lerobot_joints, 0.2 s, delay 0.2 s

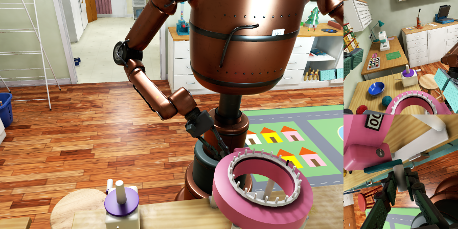R joints -21 37 -28 113 -130 35 20, 300 -99 897, 45 57 -68, 4 -78 -63, 19. L joints 32 42 -14 109 121 -67 105, 515 50 1320, -8 -99 -14, -90 14 -41, 138. Torso joints 628. Camera 1007 -358 1557, -83 7 -55, 8 100 1
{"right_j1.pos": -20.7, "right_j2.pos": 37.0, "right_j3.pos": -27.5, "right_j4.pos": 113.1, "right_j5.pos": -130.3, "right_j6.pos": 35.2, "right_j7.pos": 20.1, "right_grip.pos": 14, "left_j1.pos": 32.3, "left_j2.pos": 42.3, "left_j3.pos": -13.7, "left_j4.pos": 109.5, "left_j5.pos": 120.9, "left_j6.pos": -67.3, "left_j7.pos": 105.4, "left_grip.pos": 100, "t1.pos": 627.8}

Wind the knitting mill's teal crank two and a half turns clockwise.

{"right_j1.pos": -19.8, "right_j2.pos": 29.2, "right_j3.pos": -30.0, "right_j4.pos": 110.6, "right_j5.pos": -139.6, "right_j6.pos": 37.5, "right_j7.pos": 22.5, "right_grip.pos": 0, "left_j1.pos": 32.2, "left_j2.pos": 42.3, "left_j3.pos": -13.6, "left_j4.pos": 109.4, "left_j5.pos": 121.1, "left_j6.pos": -67.4, "left_j7.pos": 105.3, "left_grip.pos": 100, "t1.pos": 627.5}
